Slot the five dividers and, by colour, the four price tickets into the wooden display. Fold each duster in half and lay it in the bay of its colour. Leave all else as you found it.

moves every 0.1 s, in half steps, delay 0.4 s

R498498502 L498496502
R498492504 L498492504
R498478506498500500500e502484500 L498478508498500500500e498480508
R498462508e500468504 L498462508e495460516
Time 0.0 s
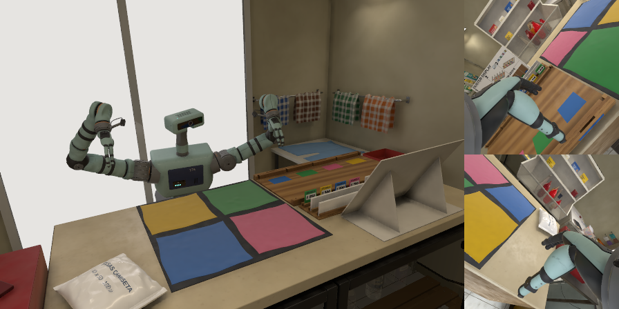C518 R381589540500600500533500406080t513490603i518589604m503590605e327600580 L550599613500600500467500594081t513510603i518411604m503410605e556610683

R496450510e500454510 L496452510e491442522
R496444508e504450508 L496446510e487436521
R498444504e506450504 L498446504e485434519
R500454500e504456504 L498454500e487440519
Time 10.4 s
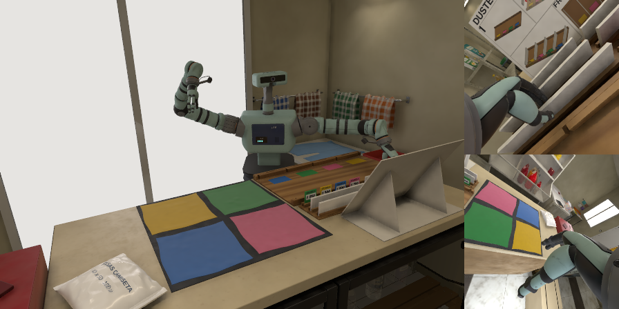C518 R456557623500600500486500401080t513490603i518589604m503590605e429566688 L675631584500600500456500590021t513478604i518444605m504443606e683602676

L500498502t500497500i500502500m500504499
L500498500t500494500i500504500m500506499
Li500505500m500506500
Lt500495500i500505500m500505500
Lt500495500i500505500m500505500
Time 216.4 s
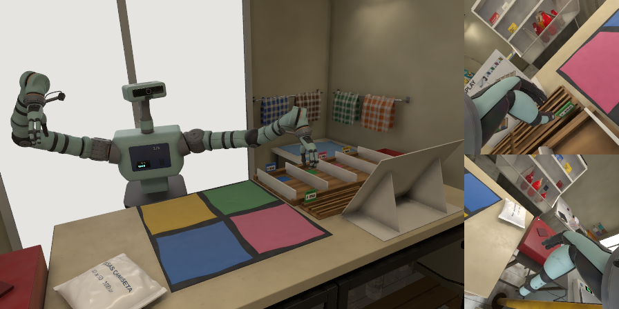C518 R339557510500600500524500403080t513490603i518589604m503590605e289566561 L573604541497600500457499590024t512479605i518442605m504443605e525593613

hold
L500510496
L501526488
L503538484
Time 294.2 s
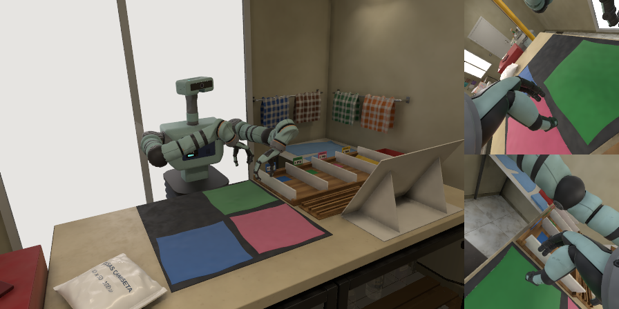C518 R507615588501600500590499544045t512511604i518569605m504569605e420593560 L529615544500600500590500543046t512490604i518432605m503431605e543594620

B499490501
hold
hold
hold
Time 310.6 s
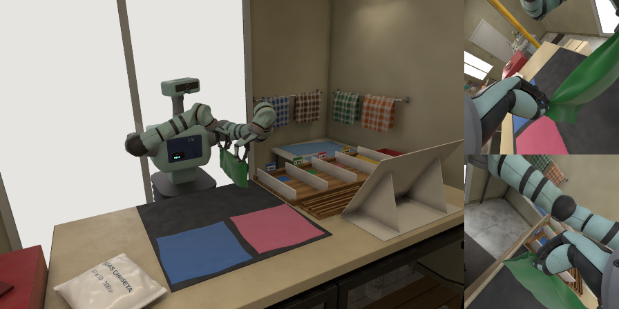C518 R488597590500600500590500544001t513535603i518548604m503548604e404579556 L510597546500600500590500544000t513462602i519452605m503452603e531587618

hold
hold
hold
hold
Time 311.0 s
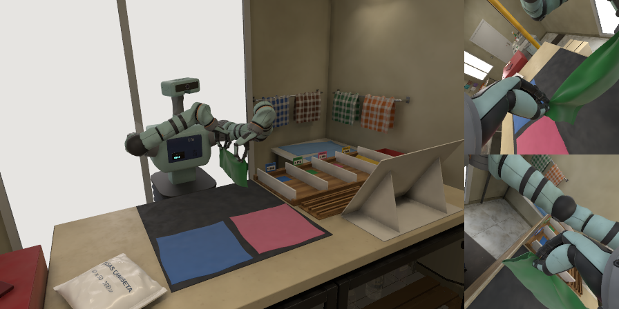C518 R488597590500600500590500544001t513535603i518548604m503548604e404579556 L510597546500600500590500544000t513462602i519452605m503452603e531587618

hold
hold
hold
hold
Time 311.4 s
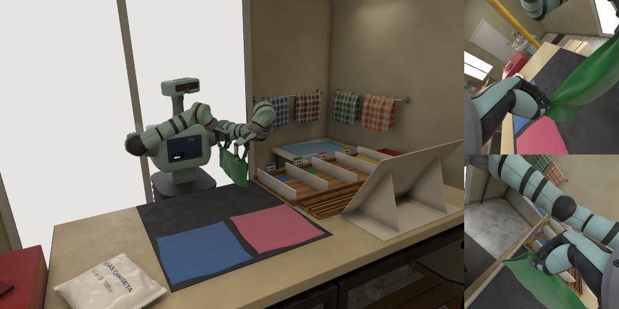C518 R488597590500600500590500544001t513535603i518548604m503548604e404579556 L510597546500600500590500544000t513462602i519452605m503452603e531587618

hold
hold
hold
hold
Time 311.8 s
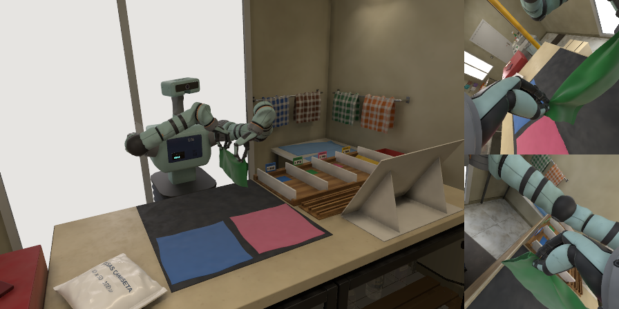C518 R488597590500600500590500544001t513535603i518548604m503548604e404579556 L510597546500600500590500544000t513462602i519452605m503452603e531587618

B500502500
B502508500
B504518500
B506529499
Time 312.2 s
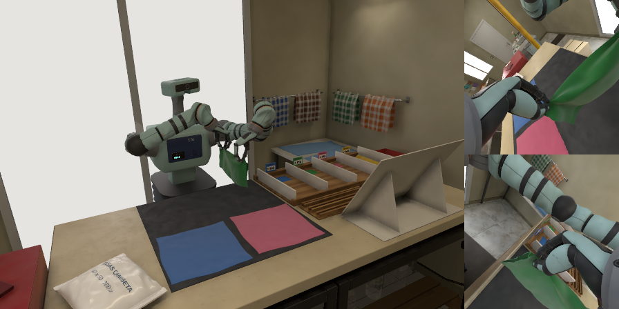C518 R488597590500600500590500544001t513535603i518548604m503548604e404579556 L510597546500600500590500544000t513462602i519452605m503452603e531587618

B507538499
B509547500
B511554500
B512558499
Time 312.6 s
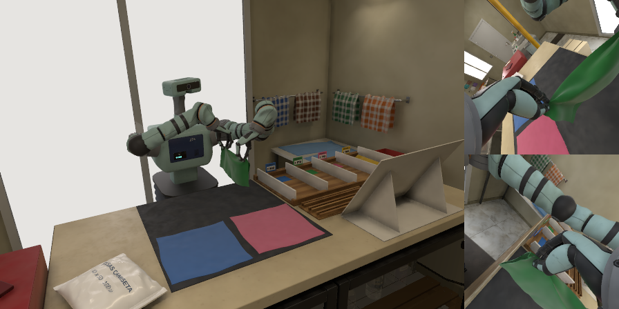C518 R492597591501600501590499544001t513535603i518548604m503548604e408579557 L513597547501600500590499544000t513462602i519452605m503452603e535587619

B512561499
B512564499
B513565499
B512563499
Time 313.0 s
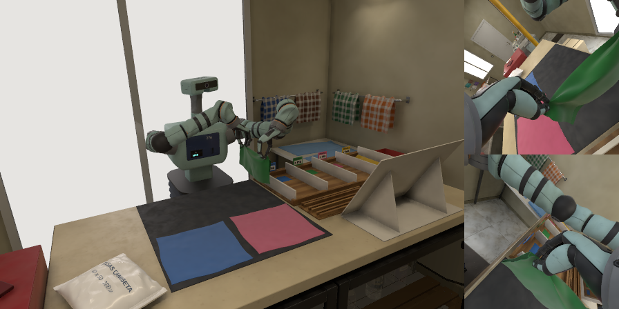C518 R515597597500600500590500544001t513535603i518548604m503548604e428579563 L536597553500600500590500544000t513462602i519452605m503452603e555587624

B511560499
B511555500
B510549500
B508540499
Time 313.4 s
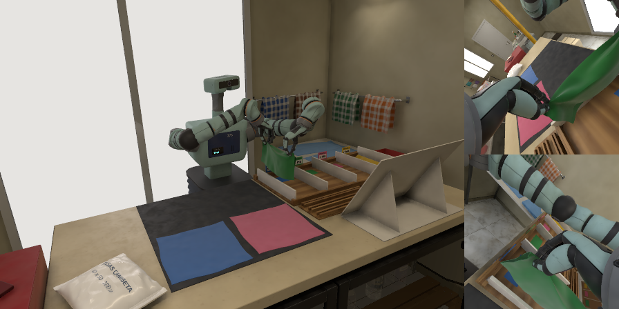C518 R542597604500600500590500543001t513535603i518548604m503548604e454579570 L564597560500600500590500543000t513462602i519452605m503452603e582587631

R490496500 B506531499
B504522500
B502512500
hold
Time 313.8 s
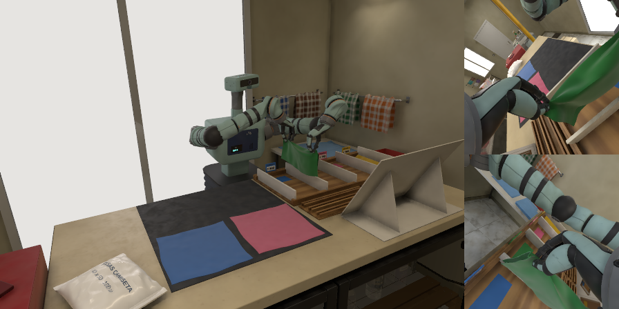C518 R566597610500600500590500543001t513535603i518548604m503548604e478579576 L587597566500600500590501543000t513462602i519452605m503452603e606587637

hold
hold
hold
hold
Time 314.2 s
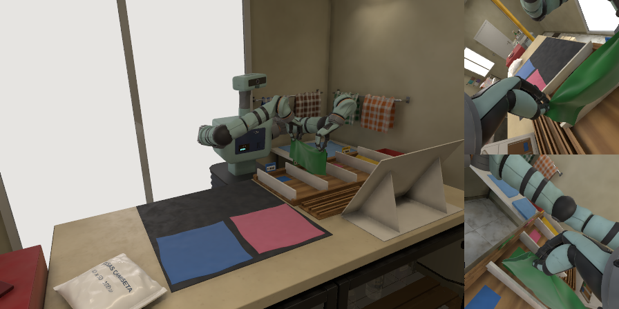C518 R574597612500600500590500543001t513535603i518548604m503548604e488579579 L595597568500600499590500543000t513462602i519452605m503452603e616587639

hold
hold
hold
hold
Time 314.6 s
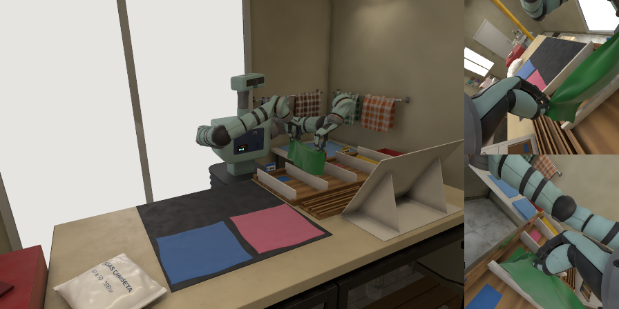C518 R573597612500600500590500543001t513535603i518548604m503548604e488579579 L594597568500600500590500543000t513462602i519452605m503452603e616587640

hold
hold
hold
hold
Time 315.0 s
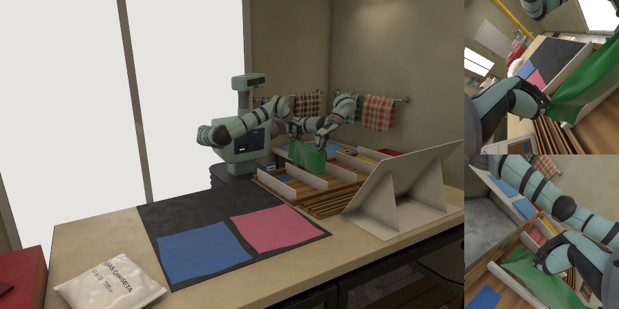C518 R573597612500600500590500543001t513535603i518548604m503548604e488579579 L594597568500600500590500543000t513462602i519452605m503452603e616587640

hold
hold
hold
R504500508 L504500506
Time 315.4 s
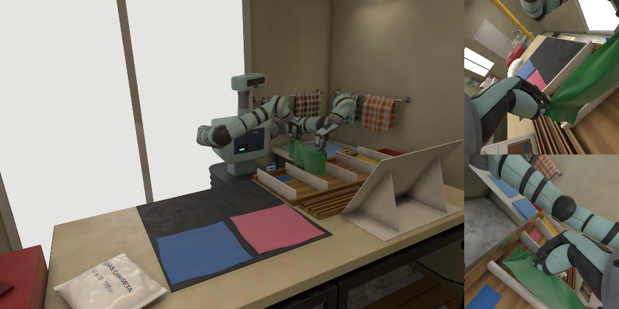C518 R573597612500600500590500543001t513535603i518548604m503548604e488579579 L594597568500600500590500543000t513462602i519452605m503452603e616587640

R509504512 L512502509
R511504515 L516504509
R509502514 L514504509502498500500
R506500510500498498500 L508500506
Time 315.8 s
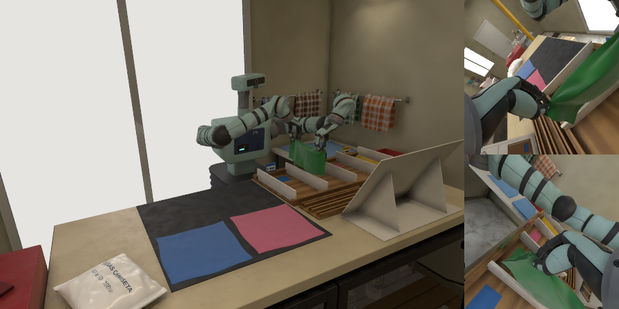C518 R573597612500600500590500543001t513535603i518548604m503548604e488579579 L594597568500600500590500543000t513462602i519452605m503452603e616587640

L500498504
hold
hold
hold
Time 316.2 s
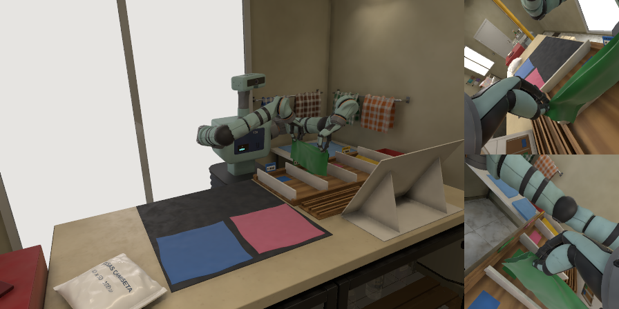C518 R576598615500600500590500543001t513535603i518548604m503548604e491579580 L598598570500600500590500544000t513462602i519452605m503452603e618588641

hold
hold
hold
hold
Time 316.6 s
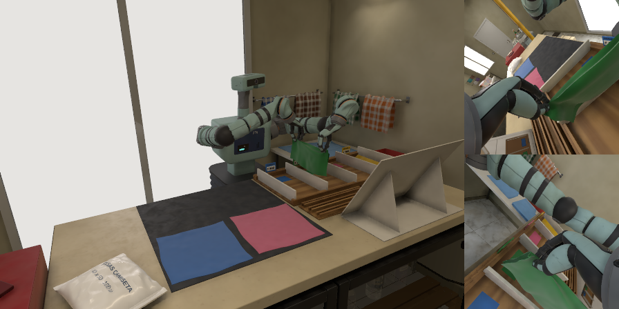C518 R576598615501600500590499544001t513535603i518548604m503548604e491580580 L598598570500600501590500544000t513462602i519452605m503452603e618588641

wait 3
R498502502 L500502504
R500508504 L500508504
R500512504 L500512504
R500514502 L500514504
R500516502 L500516502
R498518502 L498518502
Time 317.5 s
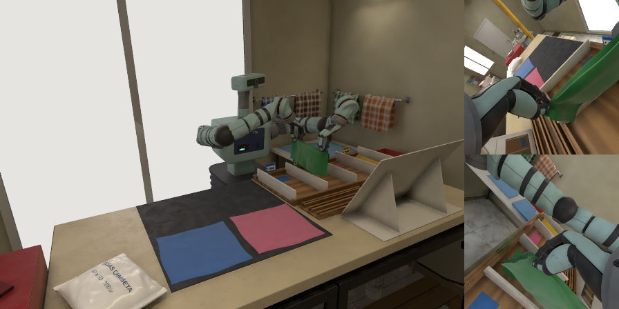C518 R576599615501600500590499544001t513535603i518548604m503548604e491580580 L598599570500600501590500544000t513462602i519452605m503452603e618589641

R494522502 L494520502
R492524500 L492522502
R490526498 L490526500
R490528498 L490528498
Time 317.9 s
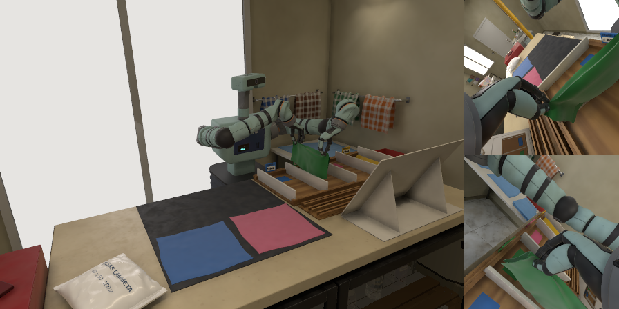C518 R576603615501600500590499544001t513535603i518548604m503548604e491582579 L598603570500600501590500544000t513462602i519452605m503452603e620591642

R492528500 L492530500
R496530502 L496530502
R502526504 L502524504
R510518506 L510516508
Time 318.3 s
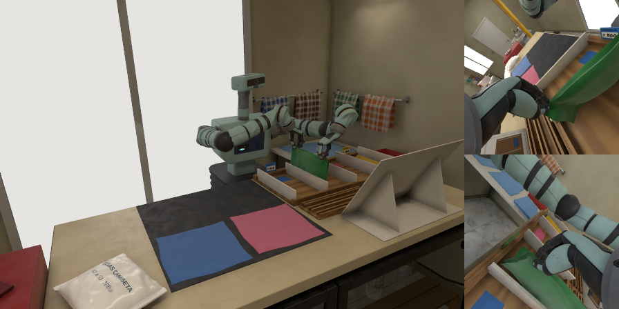C518 R575609615501600500590499544001t513535603i518548604m503548604e490586578 L597608570500600501590500544000t513462602i519452605m503452603e620596642

R518510511 L519508513
R523504515 L523504513
R523502515 L521502513
R517502513 L519502513
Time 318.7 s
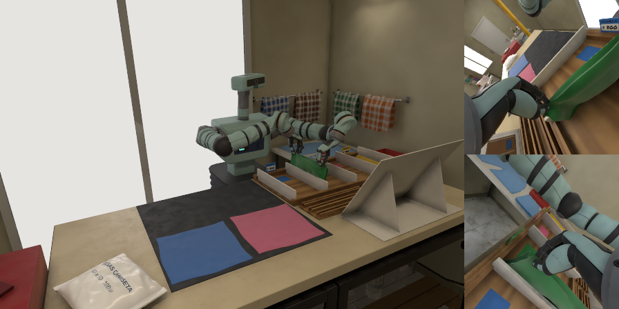C518 R575615615501600500590499544001t513535603i518548604m503548604e489591577 L597615569500600501590500544000t513462602i519452605m503452603e621600643

R514504509 L514504511
R512506507 L510506508
R508504506 L510506506
R506504506 L508504506
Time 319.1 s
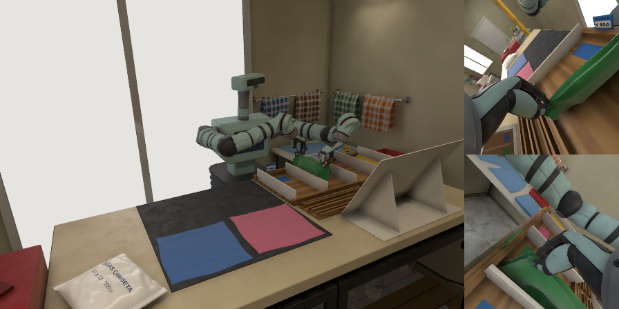C518 R580618617500600500590500544001t513535603i518548604m503548604e494592579 L602617572500600500590500544000t513462602i519452605m503452603e624602646

hold
hold
hold
hold
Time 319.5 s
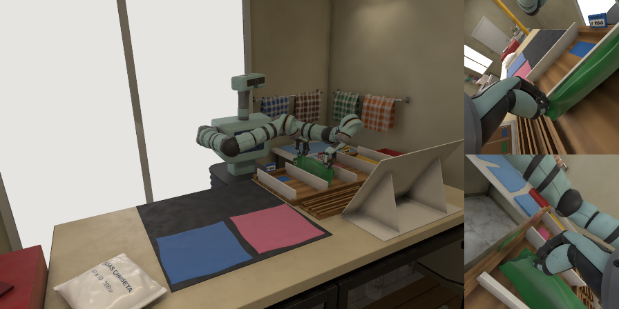C518 R583619619500600500590500544001t513535603i518548604m503548604e497593580 L605619573500600500590500544000t513462602i519452605m503452603e626603647

R498498502
hold
L496498500
hold
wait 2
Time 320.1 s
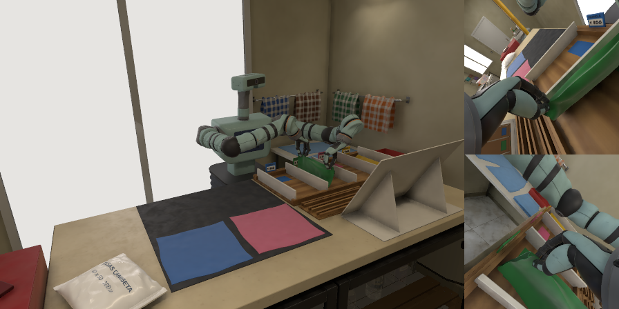C518 R584620619501600500590499544001t513535603i518548604m503548604e498593581 L606620574500600501590500544000t513462602i519452605m503452603e626604648

R500500504 L502498504
R506504506 L508502506
R510506506 L510506508
R510508508 L510508508
R512510509 L512510509
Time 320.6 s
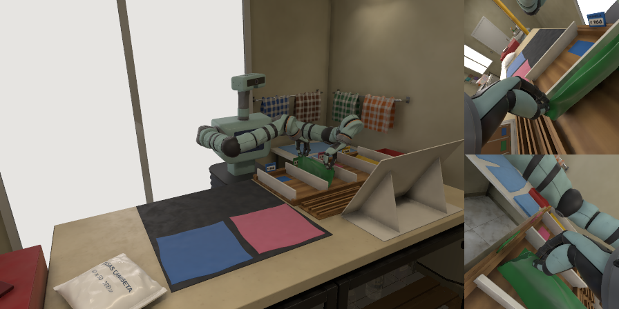C518 R584620619501600500590499544001t513535603i518548604m503548604e498593581 L606620573500600501590500544000t513462602i519452605m503452603e626604648

R512512509 L514512509
R514516511 L516516511
R516518511 L516518511
R516520511 L516518511
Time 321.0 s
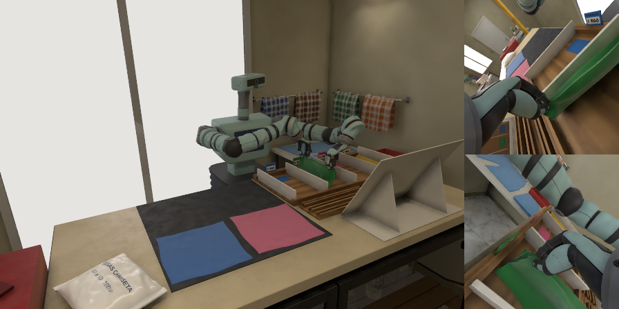C518 R586622620500600500590500544001t513535603i518548604m503548604e500594582 L608622575500600501590500544000t513462602i519452605m503452603e627605649

R516522509 L516522511
R514522509 L514522511
R514522509 L514520509
R510520508 L512520509
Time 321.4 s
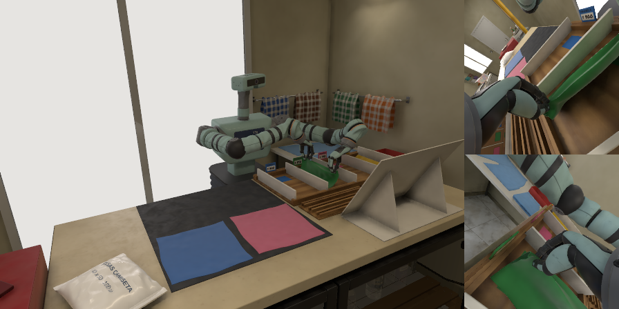C518 R590626622500600500590500544001t513535603i518548604m503548604e503596584 L612626576500600500590500544000t513462602i519452605m503452603e629607651

R508518508 L510518506
R508514506 L508514506
R508510506 L506510506
R508506506 L508506506
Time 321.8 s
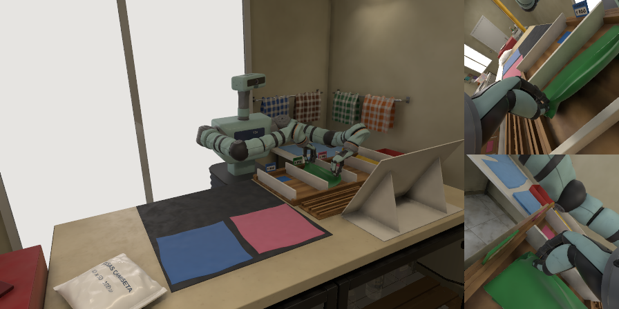C518 R594631624500600500590500544001t513535603i518548604m503548604e507600586 L616631578500600501590500544000t513462602i519452605m503452603e630610654

R506504506 L508504506
R502500504
hold
R498496502 L496496502
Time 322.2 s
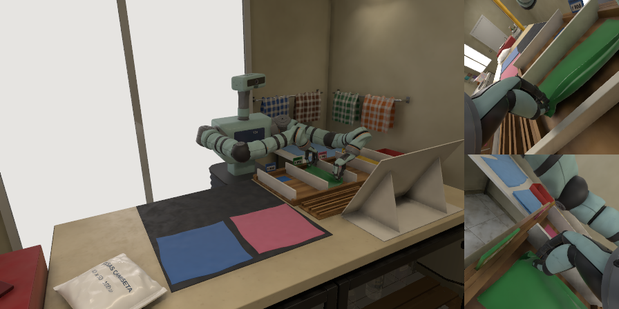C518 R597635625500600500590499544001t513535603i518548604m503548604e509602587 L619635580500600501590500544000t513462602i519452605m503452603e631613655

hold
Lt501491496
R494494500t500506497i500495498m500498499 L494494502t500496498i499506498m500499500
Rt500497500i500502500m500503500 L492492500t500506501i499499499m500496501
